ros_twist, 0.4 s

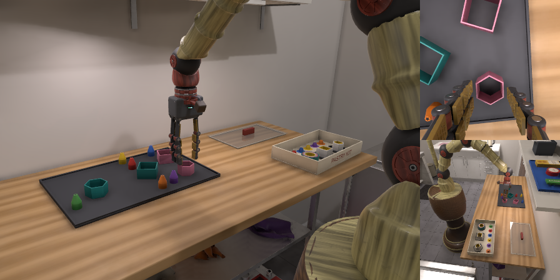R 599 -297 68, 0 1 -100, -46 -89 0, 50. Base. Camera 125 512 446, 41 -85 -33, -90 -45 2

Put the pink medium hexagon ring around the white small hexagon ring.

twist: {linear: {x: 0.003, y: 0.000, z: -0.055}, angular: {x: 0.00, y: -0.01, z: -0.01}}
gripper: {position: 0.050}
cmd_vel: {linear: {x: 0.000, y: 0.000}, angular: {z: 0.000}}
